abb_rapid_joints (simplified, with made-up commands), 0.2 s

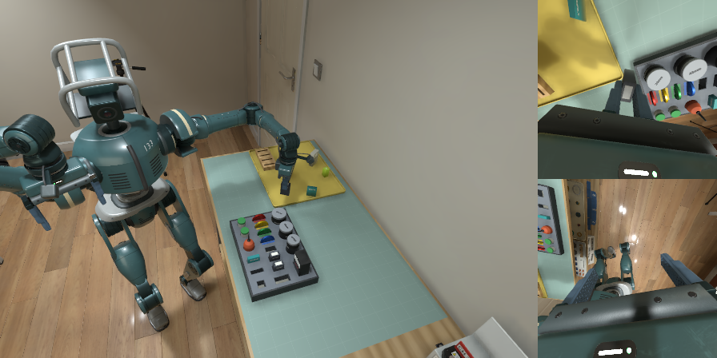R joints 158 40 -120 94 -41 106 -133, 355 -218 455, 0 0 -100, 0 -100 0, 110. L joints 74 83 -67 101 -90 97 51, 396 458 159, 0 0 -100, 53 -85 0, 19. Torso joints 384. Base. Camera 1002 -220 984, -54 52 -66, 68 73 2
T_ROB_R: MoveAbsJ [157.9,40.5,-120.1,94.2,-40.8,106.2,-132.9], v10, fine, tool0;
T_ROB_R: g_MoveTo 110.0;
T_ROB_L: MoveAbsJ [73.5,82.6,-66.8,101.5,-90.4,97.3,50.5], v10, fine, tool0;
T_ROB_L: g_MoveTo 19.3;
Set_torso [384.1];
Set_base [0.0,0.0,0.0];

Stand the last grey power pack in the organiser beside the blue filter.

T_ROB_R: MoveAbsJ [157.9,40.5,-120.1,94.1,-40.8,106.3,-132.9], v10, fine, tool0;
T_ROB_L: MoveAbsJ [79.5,74.4,-71.9,100.5,-91.0,98.4,65.8], v300, fine, tool0;
T_ROB_L: g_MoveTo 13.5;
Set_base [-0.1,0.0,0.0];
